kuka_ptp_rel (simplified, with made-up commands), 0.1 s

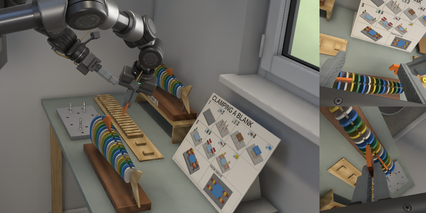R joints 109 2 -129 73 -38 51 -93, 551 -11 299, -32 31 -90, -95 -2 32, 5. L joints 124 -15 -129 136 -78 -35 81, 494 85 343, 77 3 -63, 22 -95 23, 84. Torso joints 835. Base. Camera 544 -1387 835, 8 93 -37, 100 -6 7

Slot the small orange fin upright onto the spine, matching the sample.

R: PTP_REL {A1 -0.48, A2 -0.28, A3 -0.80, A4 2.13, A5 1.04, A6 -3.92, A7 -2.00}
R: GRIP(0.0)
L: PTP_REL {A1 0.39, A2 0.62, A3 0.13, A4 0.34, A5 0.26, A6 2.24, A7 2.79}
